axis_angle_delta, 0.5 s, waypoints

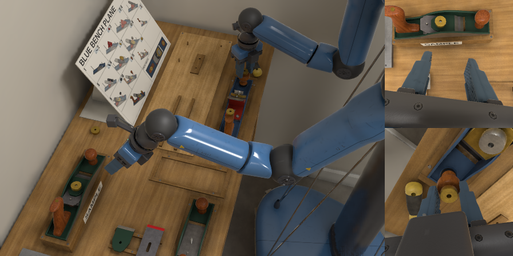R 345 -319 75, 0 0 -100, 81 59 0, 32. L 695 162 212, 57 -5 -82, -38 -90 -21, 50. Base. Camera 456 839 1269, 4 -60 -80, -100 -6 0

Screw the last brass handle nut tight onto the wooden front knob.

right position: 0.0 0.0 0.1; rotation: -0.01 0.01 -1.00 12.4; gripper: 0.0
base: 0.0 0.0 0.0
